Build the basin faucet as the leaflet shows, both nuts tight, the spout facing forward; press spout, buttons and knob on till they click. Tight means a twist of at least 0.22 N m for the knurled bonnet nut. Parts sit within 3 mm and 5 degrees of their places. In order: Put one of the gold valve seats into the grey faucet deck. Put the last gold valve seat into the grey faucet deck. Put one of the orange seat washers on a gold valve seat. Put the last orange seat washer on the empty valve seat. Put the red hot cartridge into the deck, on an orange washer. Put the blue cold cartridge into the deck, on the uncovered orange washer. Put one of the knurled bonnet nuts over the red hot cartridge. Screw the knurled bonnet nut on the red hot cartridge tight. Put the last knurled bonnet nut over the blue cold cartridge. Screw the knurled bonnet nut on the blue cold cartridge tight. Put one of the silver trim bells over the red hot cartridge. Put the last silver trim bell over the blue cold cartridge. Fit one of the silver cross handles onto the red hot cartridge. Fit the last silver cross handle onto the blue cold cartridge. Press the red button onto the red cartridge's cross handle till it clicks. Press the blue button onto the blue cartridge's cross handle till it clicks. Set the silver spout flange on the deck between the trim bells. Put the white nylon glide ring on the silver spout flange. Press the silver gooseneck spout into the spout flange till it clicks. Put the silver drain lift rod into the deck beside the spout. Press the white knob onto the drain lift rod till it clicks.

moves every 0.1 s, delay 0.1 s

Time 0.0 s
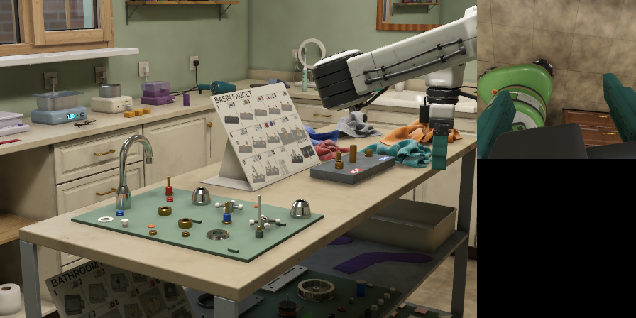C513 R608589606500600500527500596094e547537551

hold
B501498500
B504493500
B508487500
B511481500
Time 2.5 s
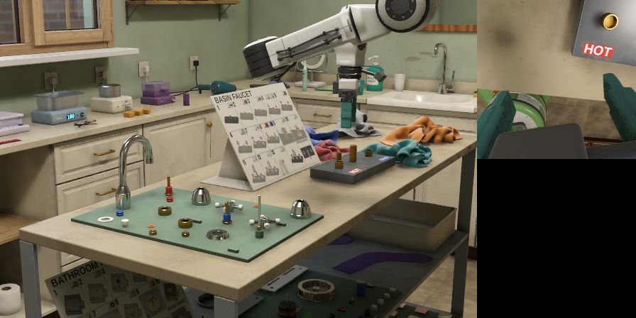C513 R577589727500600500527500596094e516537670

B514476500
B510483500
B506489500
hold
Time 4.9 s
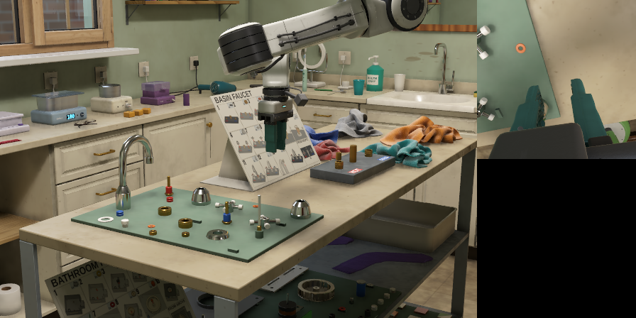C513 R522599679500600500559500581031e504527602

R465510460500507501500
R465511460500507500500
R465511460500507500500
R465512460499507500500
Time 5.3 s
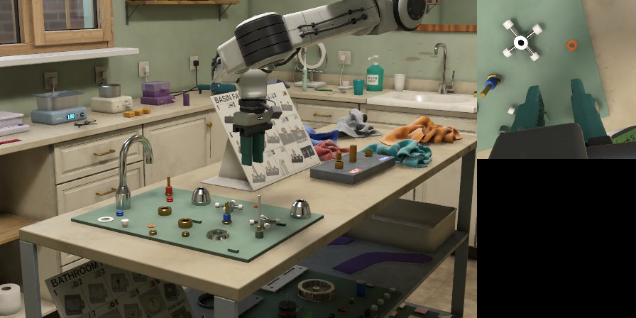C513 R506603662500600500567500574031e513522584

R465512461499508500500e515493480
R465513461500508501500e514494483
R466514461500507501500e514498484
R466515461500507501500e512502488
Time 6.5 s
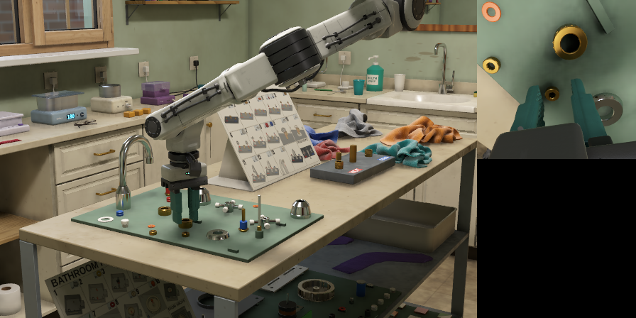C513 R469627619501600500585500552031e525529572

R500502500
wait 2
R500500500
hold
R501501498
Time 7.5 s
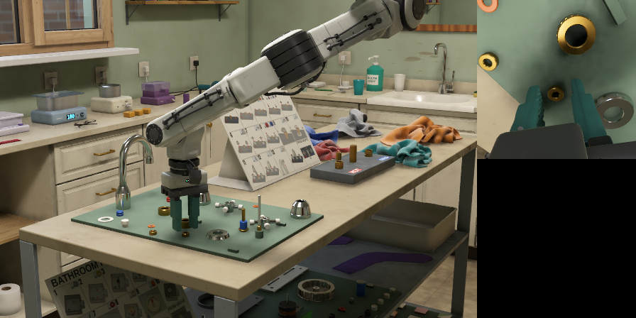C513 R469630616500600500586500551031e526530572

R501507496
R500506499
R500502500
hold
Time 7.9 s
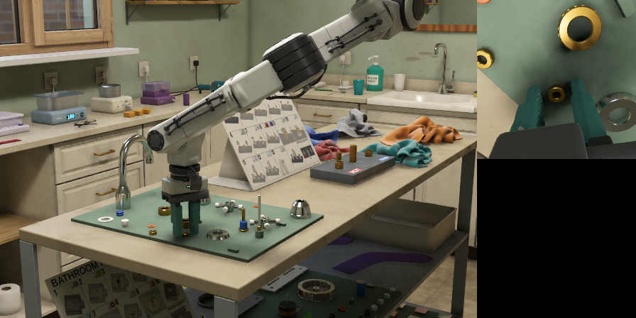C513 R470633615500600500586500551031e526532572

R501500500500501500479
R500500500
hold
hold
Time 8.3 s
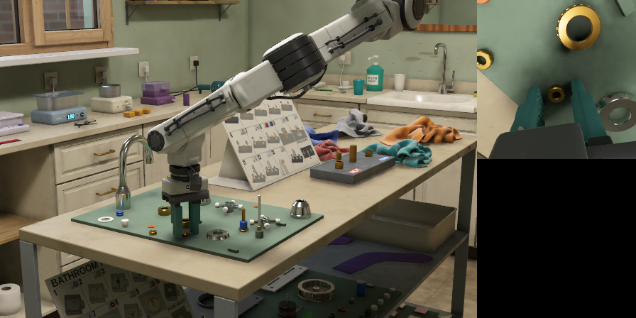C513 R470633615500600500586500551031e526532572

hold
hold
hold
hold
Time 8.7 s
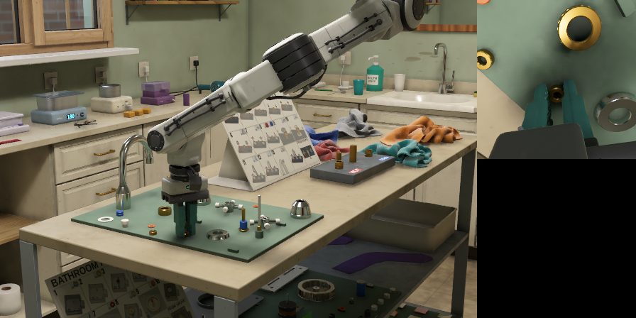C513 R470633615500600500586500551016e526532572

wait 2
R501491500
R502482502
R505474506500502500500
R510470514501505500500
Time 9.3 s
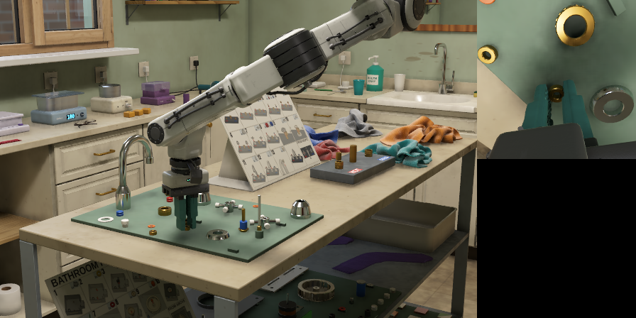C513 R470628616500600500586500550016e527530571

R519471525500508499500e498480496
R527476534500510499500e493480501
R530483539500512500500
R531487540500514500500
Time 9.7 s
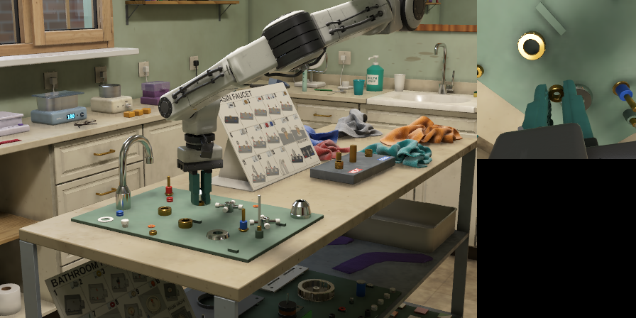C513 R479616627500600500592501539016e526521569

R532490542500514499500
R533492542500514499500e483497517
R533494542500514500500e481497520
R533495542500515500500e480500523
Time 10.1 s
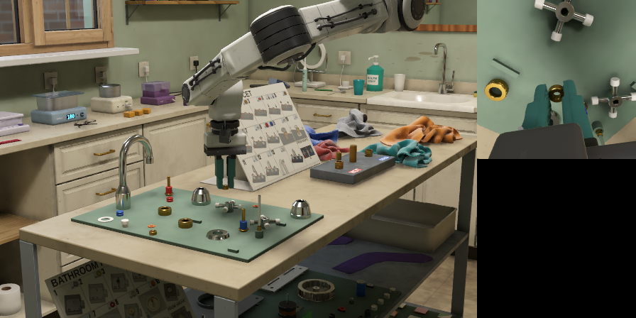C513 R493612645500600500598500518016e520519574

R533496543500515499500e480505525
R533497542500514499500e479507530
R533497542501514500500e479507534
R533497542501514500500e479507539
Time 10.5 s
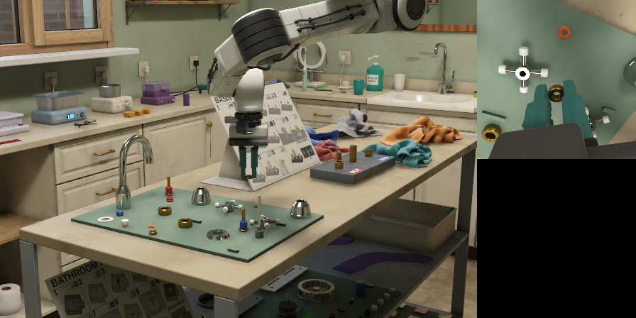C513 R508611664500600500600500497016e511520585

R533497542500514500500e480510543
R533498542500514500500e482512546
R533498542500514499500e483509550
R533498542500515500500e486510554
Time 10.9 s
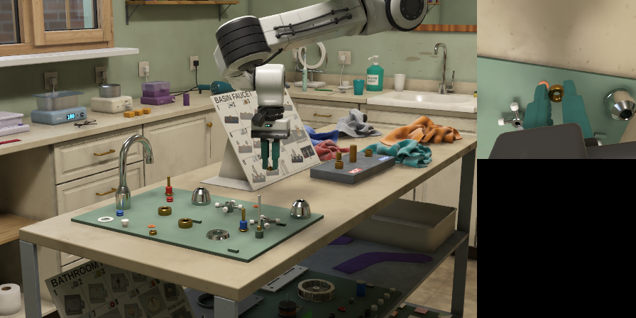C513 R522610682500600500597500476016e503524603

R533498542500515500500e489510554
R533498542501514500500e493509555
R533498542501514500500
R533498542500514500500
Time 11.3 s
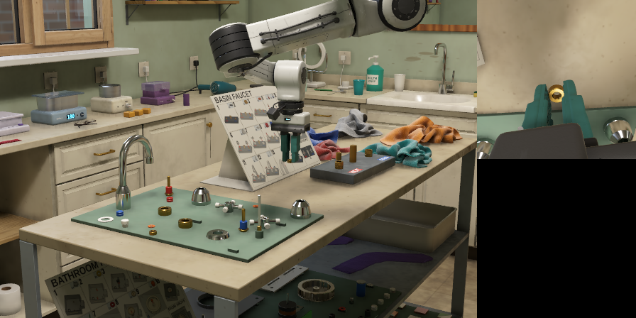C513 R536609700500600500589500455016e497528627

R533499542500514500500
R533499542500514500500
R533499542501514500500e512504556
R533500542501514500500e515502555
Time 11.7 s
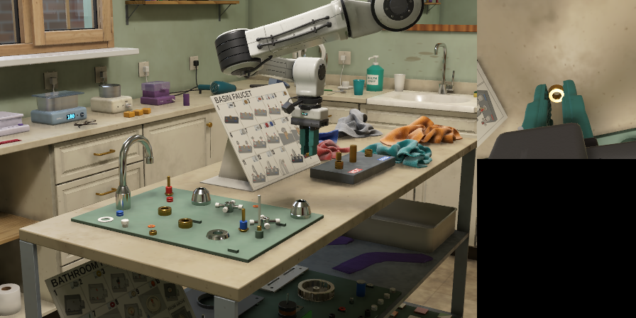C513 R551609719500600500578500437016e499532653

R532501542500514500500e518502553
R532502542500514500500e522503551
R532503542501514500500e525503547
R532505539501514500500e527504543
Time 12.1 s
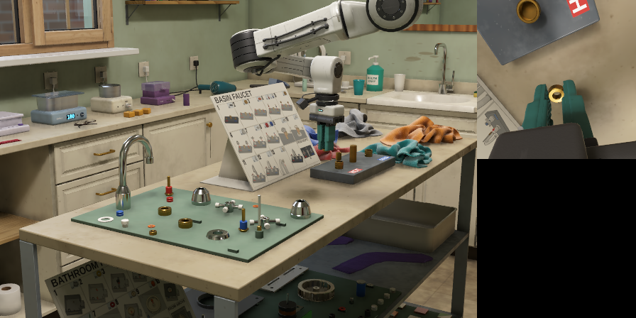C513 R565609737500600500562500422016e507533676

R528510534501512500500e526506536
R521514527501509500500e523507527
R512515517501506500500
R506514508500504500500
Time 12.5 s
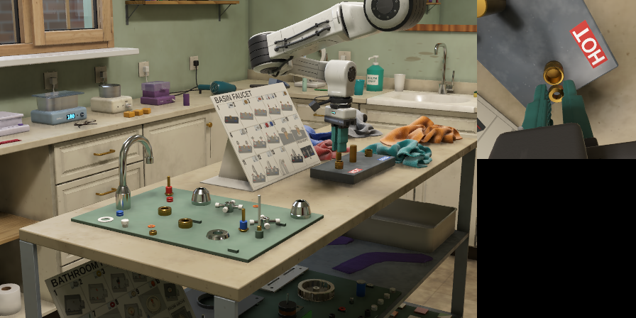C513 R575614751500600500549500413016e519535692

R502509502
R500503500
hold
hold
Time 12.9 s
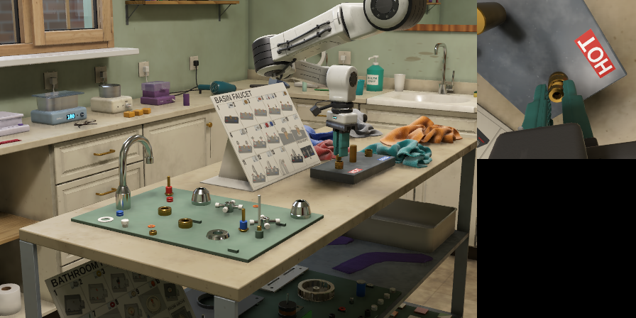C513 R576618752500600500546500411016e521537694

R498503498
R496506496
R497506497
R499504499
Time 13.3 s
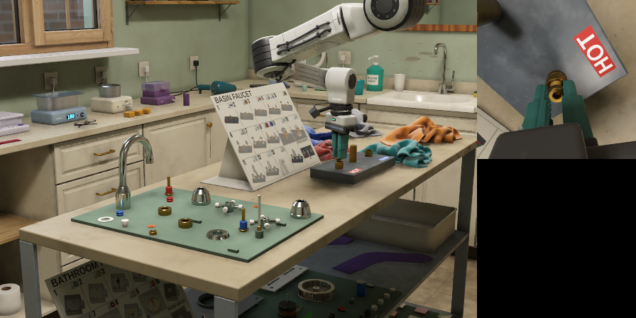C513 R575619751500600500546500411016e521538693

hold
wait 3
R500500500
R500501500
R500502500
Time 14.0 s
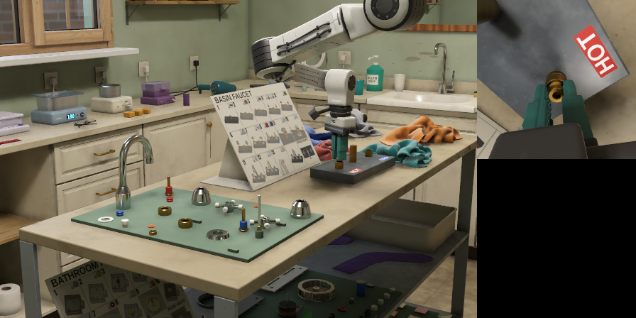C513 R575620751500600500547500411016e521539693

R500502500
R500502500
hold
R501501500
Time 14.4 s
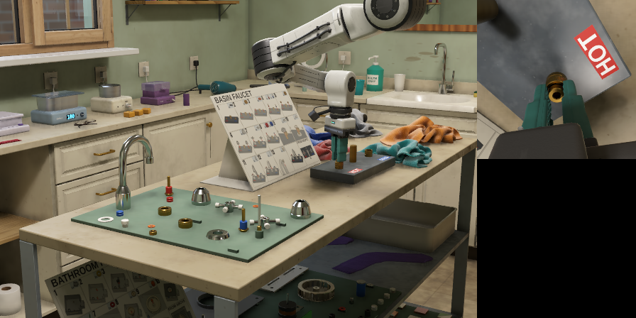C513 R575621751500600500547500411016e521539693

hold
hold
hold
R500500500500500500512
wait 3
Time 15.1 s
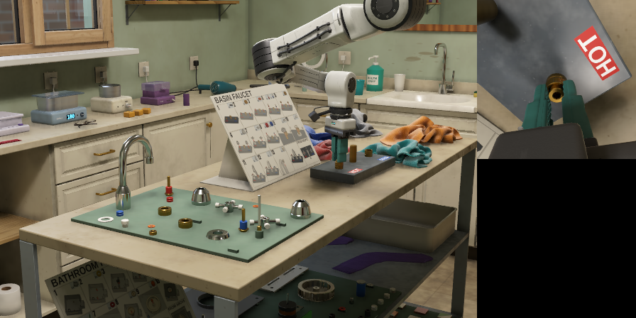C513 R575622751500600500547500411016e521540693

hold
hold
hold
hold
R497493497500499500503
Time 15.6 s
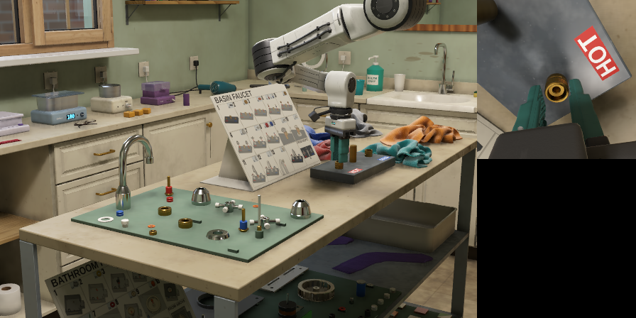C513 R575622751500600500547500411028e521540693

R493486493500497500500
R485484484500494500500
R477486475500492500500e476491473
R470489468500489500500e472490464
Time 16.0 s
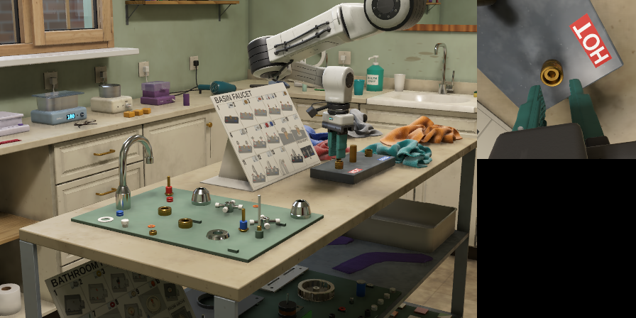C513 R572617747500600500551500414029e517538689

R466492463500486499500e473493457
R464495461499485499500
R463496461499485500500
R464497461499485500500
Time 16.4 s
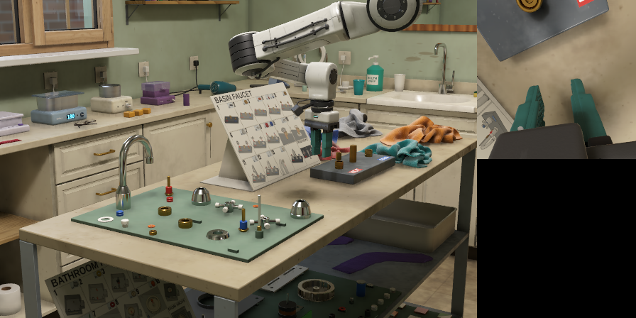C513 R557613732501600500566500425031e505535671

R464498461500485500500e486494449
R464499461500484500500e488491447
R463499461499484500500e492492447
R463500461499485500500
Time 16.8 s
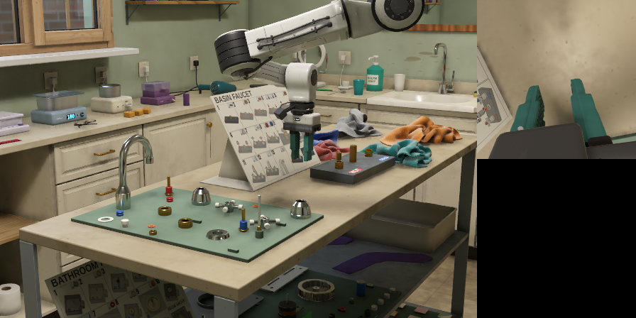C513 R542612715500600501582500443031e499532647

R464500461500485500500
R464500461500485501500
R463501461499485501500
R463501461499484500500e508491454
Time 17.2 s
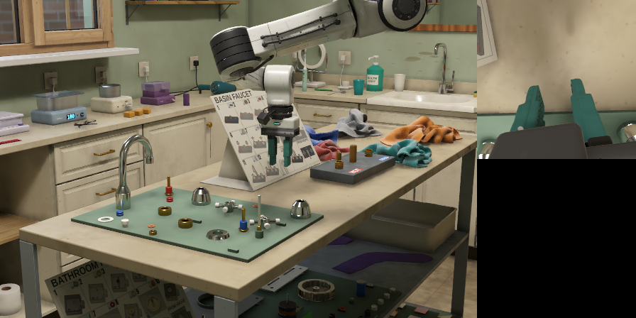C513 R526612698500600501593500463031e498530623

R463501461500484500500e510490455
R464501461500485500500e512491458
R464501461500485500500e514493461
R464502461500485500500e515493464
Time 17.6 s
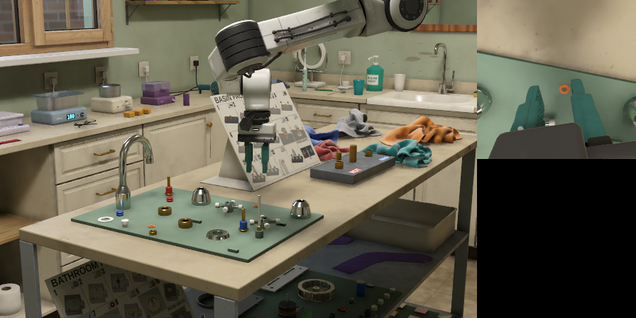C513 R510613681500600500599500486031e503526604

R463502461500484500500
R463502462500484500500
R464502461500485500500
R464503461500485500500
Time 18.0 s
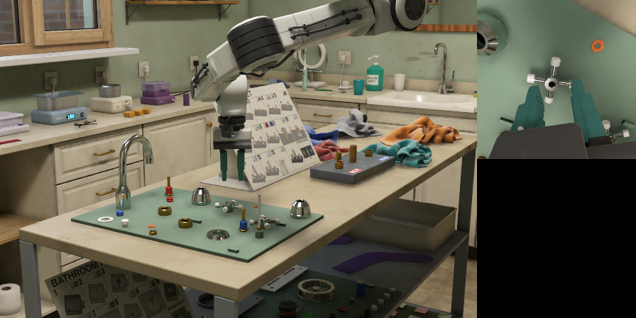C513 R494614664500600500600499510031e510524589

R464503461500484500500e511498484
R463504462499484501500
R463504461499485501500
R464505461500485500500
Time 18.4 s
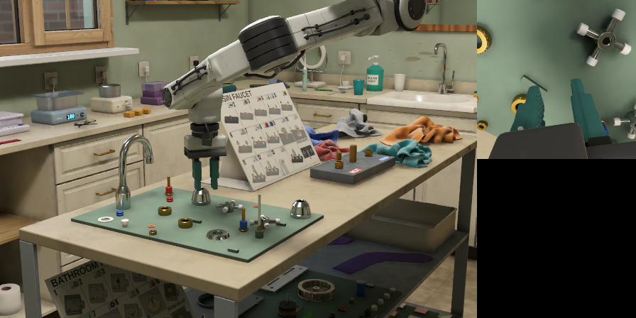C513 R478615647500600500595500533031e515524581

R464506461500485500500
R465509462500485501500e502505499
R466511463500486501500
R470513468500488501500
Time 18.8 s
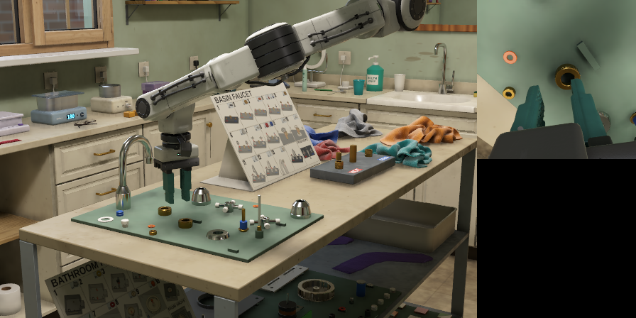C513 R462619630501600500585499553031e518527579

R476515475500490500500
R485516485499493500500
R493514493499496501500
R498509498
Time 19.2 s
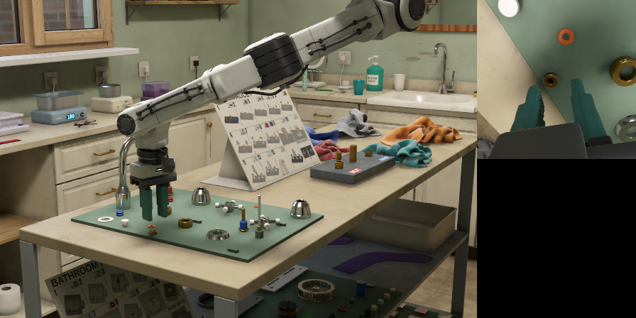C513 R452625619501600500576499565031e517532582

hold
hold
hold
hold
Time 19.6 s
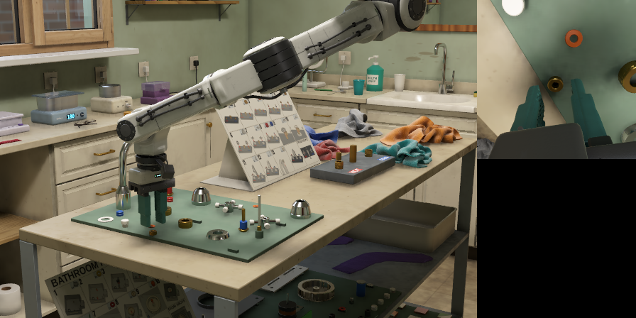C513 R451627618500600500575500567031e517534583

hold
R500499501
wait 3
R500506499
R500512498
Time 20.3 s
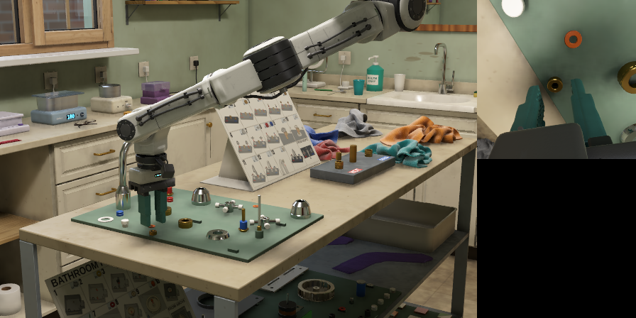C513 R451627619500600500575500566031e517534583

R500513499
R500509500
R500504500
hold
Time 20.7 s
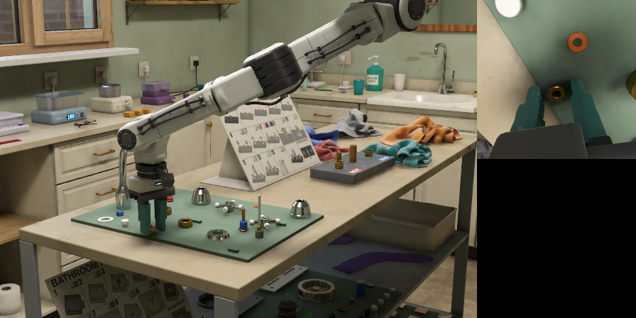C513 R451632618500600500575500566031e517537585

hold
R500500500500500500480
hold
hold
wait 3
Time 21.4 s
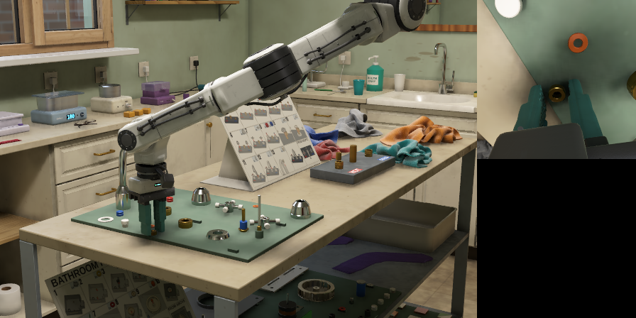C513 R451632618500600500575500566022e517537585

hold
hold
R501499500500500500494
hold
hold
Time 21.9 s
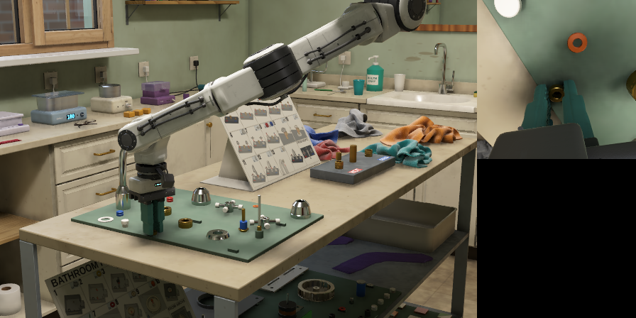C513 R451632618500600500575500566017e517537585

hold
R501492501
R503484504e499487494
R510479512500501500500e500483491
R518479521500503500500e502484490
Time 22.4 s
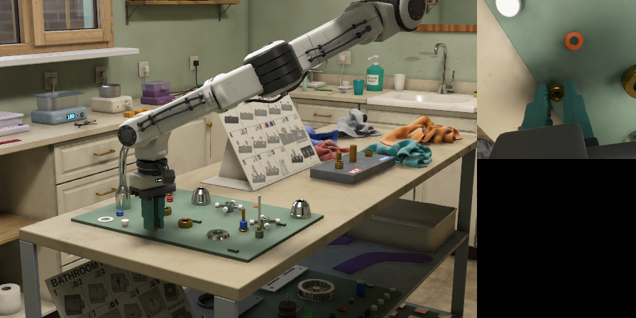C513 R451629619500600500575500566017e517535583

R526481529500505500500e501485492
R531483535500506499500
R534485539500507499500
R535488540501509499500
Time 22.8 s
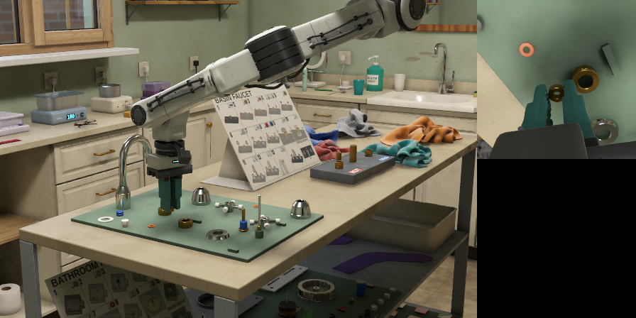C513 R462621631499600499579501561017e517528580

R535490539501510499500e494493505
R535491539500511499500e490492510
R536492540500511500500e489495513
R536492540500510500500e488498516
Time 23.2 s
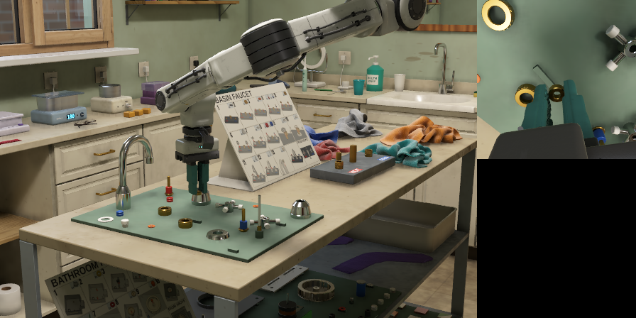C513 R477616648500600500587500549017e515525582

R535493540500510500500e487500519
R535494540500511499500e485501524
R535494540500511499500e485502526
R535494540500511500500e485503529
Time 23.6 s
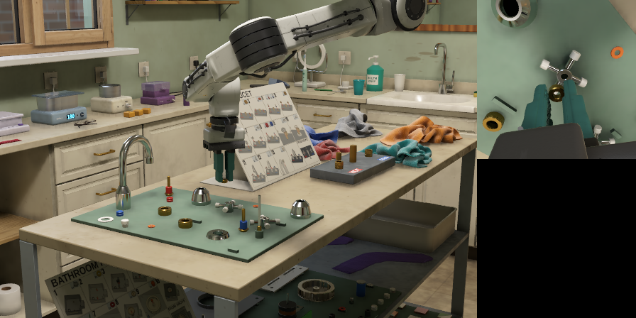C513 R492613665500600500594500535017e509524590

R536494541501511500500e485504533
R536495540500511499500
R535495540500511500500
R536496540500510500500
